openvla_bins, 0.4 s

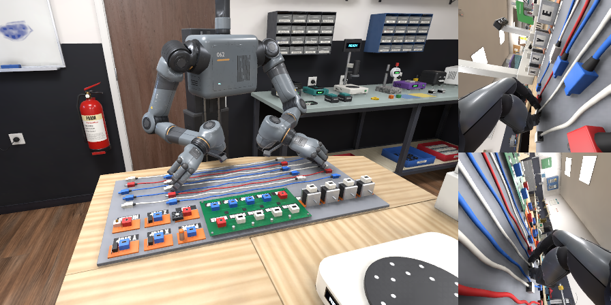R -172 100 806, -67 74 8, 2 13 -99, 0, tips 12 35 122, 24 56 124, 6 44 69, -13 40 61. L 327 42 931, 70 58 43, -48 -7 88, 0, tips 12 -37 122, 24 -58 124, 6 -44 70, -13 -40 63. Base. Camera 444, -1 -91 -41

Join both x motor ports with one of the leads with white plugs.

130 118 124 128 128 128 0 129 127 129 128 129 129 128 128 125 128 129 125 126 119 123 128 128 128 0 129 129 128 128 128 128 128 128 125 128 128 125 128 128 128
